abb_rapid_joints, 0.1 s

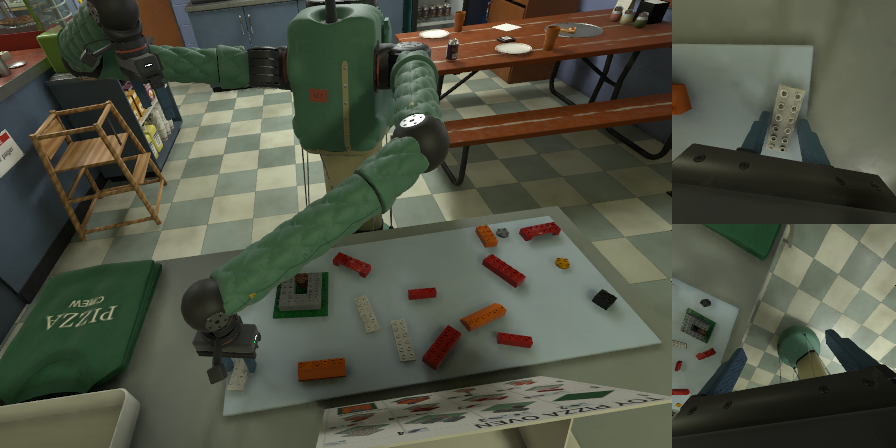R joints 116 64 -84 121 -65 108 -87, 576 -324 385, 0 0 -100, -52 -85 0, 110. L joints 95 9 -109 57 104 -76 52, 986 -40 21, 0 0 -100, 11 -99 0, 40. Torso joints 576. Base. Camera 1290 279 715, -72 -20 -66, -20 98 -8
T_ROB_R: MoveAbsJ [115.5,64.5,-83.6,120.9,-65.0,108.5,-87.2], vmax, fine, tool0;
T_ROB_R: g_MoveTo 110.0;
T_ROB_L: MoveAbsJ [94.9,8.8,-109.3,57.2,104.1,-76.5,52.2], vmax, fine, tool0;
T_ROB_L: g_MoveTo 39.7;
Set_torso [575.9];
Set_base [0.0,0.0,0.0];

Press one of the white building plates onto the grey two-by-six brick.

T_ROB_L: MoveAbsJ [94.9,8.8,-109.2,57.1,104.1,-76.6,52.1], vmax, fine, tool0;
T_ROB_L: g_MoveTo 0.0;
Set_base [0.1,0.0,0.0];
